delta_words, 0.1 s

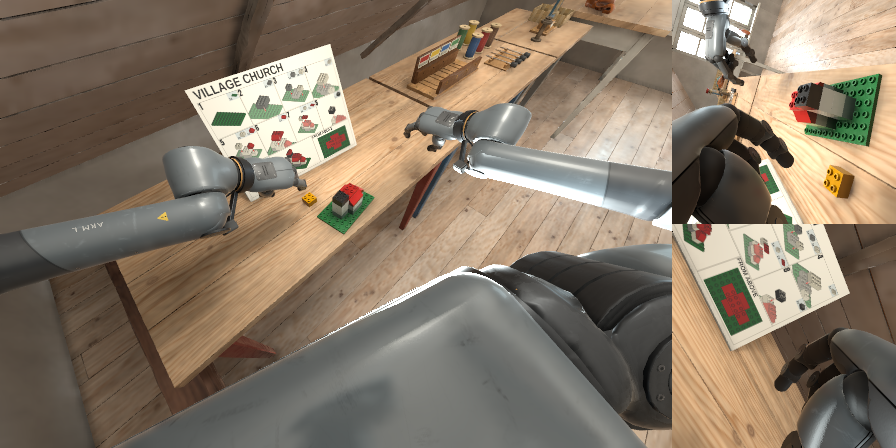R 239 405 541, 4 85 53, -78 -30 55, 36, tips 17 10 123, 27 82 125, 6 43 75, -13 41 66. L -123 412 366, -6 87 50, -94 12 -32, 35, tips 17 -11 124, 27 -82 125, 6 -43 75, -13 -40 66. Camera 534, 0 84 54, 100 0 0

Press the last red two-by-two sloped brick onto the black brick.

R right 1 tipaway 0t499500500i500500500m500500500r500500499 L left 41 down 4 tipnear 1 ccw 16 close 1t500500500i500500500m500500499r500500500
